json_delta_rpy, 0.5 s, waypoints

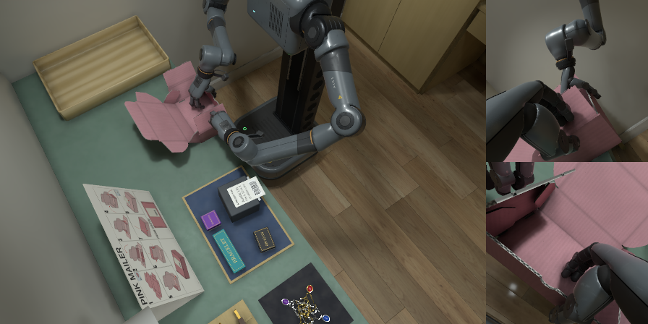R 391 -40 805, -25 2 -97, 97 2 -25, 51, tips 17 10 125, 26 75 124, 6 80 123, -13 41 62. L 426 122 868, -1 -50 -86, 1 86 -50, 23, tips 17 -25 123, 25 -64 124, 6 -66 124, -13 -40 66. Base. Camera 778 800 2063, -25 -37 -90, -82 57 -1

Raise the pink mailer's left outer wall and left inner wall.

{"right": {"position": {"x": -4.5, "y": -3.1, "z": -12.4}, "rotation": {"roll": -0.1, "pitch": 2.4, "yaw": -0.2}, "grip": 0.28, "thumb": {"thumb_x": 0.0, "thumb_y": 11.7, "thumb_z": -2.1}, "index": {"index_x": -1.3, "index_y": -11.9, "index_z": -1.4}, "middle": {"middle_x": 0.0, "middle_y": -11.2, "middle_z": -0.1}, "ring": {"ring_x": 0.0, "ring_y": 1.0, "ring_z": -4.9}}, "left": {"position": {"x": -0.4, "y": -12.2, "z": -19.8}, "rotation": {"roll": 0.1, "pitch": 0.1, "yaw": 0.0}, "grip": 0.31, "thumb": {"thumb_x": 0.1, "thumb_y": -0.1, "thumb_z": 0.0}, "index": {"index_x": 0.9, "index_y": -8.2, "index_z": 1.6}, "middle": {"middle_x": 0.0, "middle_y": -4.0, "middle_z": 1.0}, "ring": {"ring_x": 0.0, "ring_y": 0.0, "ring_z": 0.1}}}
